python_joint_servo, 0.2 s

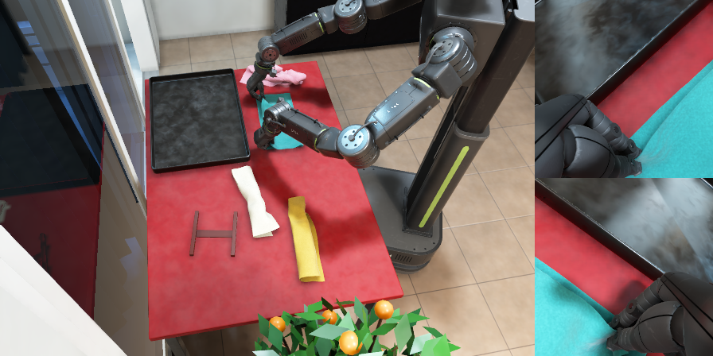R joints 68 -10 -107 13 102 -49 6, 613 0 22, -37 -3 -93, 88 32 -36, 0, tips 13 35 106, 21 42 106, 7 41 106, -8 36 47, -18 35 43. L joints 47 43 -68 81 57 -57 55, 534 204 22, -32 -31 -90, -91 -16 38, 0, tips 13 -33 105, 20 -39 105, 7 -40 106, -9 -36 47, -18 -35 43. Torso joints 759. Base. Camera 330 1171 1161, 13 -58 -81, -97 -23 1
right.servo_j([1.180, -0.183, -1.872, 0.226, 1.776, -0.861, 0.102])
right.gripper.move(0.000)
right.move_thumb(0.013, 0.035, 0.106)
right.move_index(0.021, 0.042, 0.106)
right.move_middle(0.007, 0.041, 0.106)
right.move_ring(-0.008, 0.036, 0.047)
right.move_little(-0.018, 0.035, 0.043)
left.servo_j([0.815, 0.746, -1.195, 1.422, 0.992, -0.996, 0.961])
left.gripper.move(0.000)
left.move_thumb(0.013, -0.033, 0.105)
left.move_index(0.020, -0.039, 0.105)
left.move_middle(0.007, -0.040, 0.106)
left.move_ring(-0.009, -0.036, 0.047)
left.move_little(-0.018, -0.035, 0.043)
torso.move(0.759)
base.move(0.000, 0.000, 0.000)

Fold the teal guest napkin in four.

right.servo_j([1.208, -0.064, -1.877, 0.474, 1.637, -0.794, 0.300])
right.move_thumb(0.014, 0.053, 0.100)
right.move_index(0.018, 0.034, 0.103)
right.move_middle(0.005, 0.033, 0.102)
right.move_ring(-0.009, 0.035, 0.047)
left.servo_j([0.818, 0.733, -1.197, 1.412, 0.981, -0.992, 0.966])
left.move_thumb(0.014, -0.049, 0.099)
left.move_index(0.018, -0.033, 0.102)
left.move_middle(0.005, -0.032, 0.102)
torso.move(0.760)
